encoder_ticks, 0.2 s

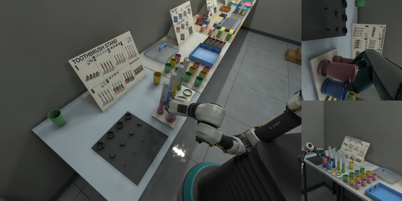R joints 17 -5 117 -48 -88 -21, 431 -360 110, -15 -70 -70, 97 -23 1, 33, tips 15 12 125, 15 75 125, 6 45 63, -10 43 56, -22 42 50. Torso joints 286. Base. Camera 636 36 643, -14 -64 -76, -99 12 8
2244,1997,3383,1501,1044,1812,33,15,12,125,15,75,125,6,45,63,-10,43,56,-22,42,50,286,0,0,2048

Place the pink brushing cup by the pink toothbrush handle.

2232,1996,3377,1501,1059,1823,18,15,24,124,16,63,124,6,45,63,-10,43,56,-21,42,51,286,0,0,2048
